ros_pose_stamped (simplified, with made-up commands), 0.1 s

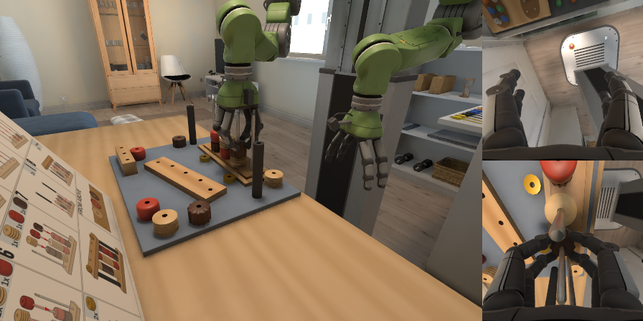R 369 30 867, 0 0 -100, -100 0 0, 18, tips 19 -17 145, 18 17 145, -18 16 145, -18 -16 145. L 141 197 808, 0 0 -100, -26 -97 0, 126, tips 18 74 147, 18 -74 147, -18 -74 147, -18 74 147. Base. Camera 665 528 1095, -47 -77 -43, -85 52 0
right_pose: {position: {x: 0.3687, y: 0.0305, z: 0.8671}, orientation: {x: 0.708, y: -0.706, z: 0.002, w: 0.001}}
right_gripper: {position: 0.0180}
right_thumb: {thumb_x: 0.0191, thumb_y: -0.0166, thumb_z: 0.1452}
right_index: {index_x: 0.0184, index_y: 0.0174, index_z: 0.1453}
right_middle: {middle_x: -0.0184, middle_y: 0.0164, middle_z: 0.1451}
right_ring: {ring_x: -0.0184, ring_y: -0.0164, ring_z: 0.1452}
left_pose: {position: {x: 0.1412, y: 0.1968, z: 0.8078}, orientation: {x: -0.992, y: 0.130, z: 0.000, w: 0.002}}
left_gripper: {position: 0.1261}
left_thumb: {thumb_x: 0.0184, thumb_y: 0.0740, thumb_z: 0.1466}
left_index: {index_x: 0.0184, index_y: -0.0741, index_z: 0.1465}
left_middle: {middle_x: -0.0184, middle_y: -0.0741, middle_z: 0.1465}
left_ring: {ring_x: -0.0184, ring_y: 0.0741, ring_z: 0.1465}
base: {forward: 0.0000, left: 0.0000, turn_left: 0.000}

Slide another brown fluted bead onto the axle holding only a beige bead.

right_pose: {position: {x: 0.3689, y: 0.0309, z: 0.8679}, orientation: {x: 0.708, y: -0.706, z: 0.002, w: 0.000}}
right_gripper: {position: 0.0196}
right_thumb: {thumb_x: 0.0191, thumb_y: -0.0180, thumb_z: 0.1453}
right_index: {index_x: 0.0184, index_y: 0.0186, index_z: 0.1454}
right_middle: {middle_x: -0.0184, middle_y: 0.0178, middle_z: 0.1452}
right_ring: {ring_x: -0.0184, ring_y: -0.0178, ring_z: 0.1453}
left_pose: {position: {x: 0.1409, y: 0.1967, z: 0.8080}, orientation: {x: -0.992, y: 0.130, z: 0.000, w: 0.002}}
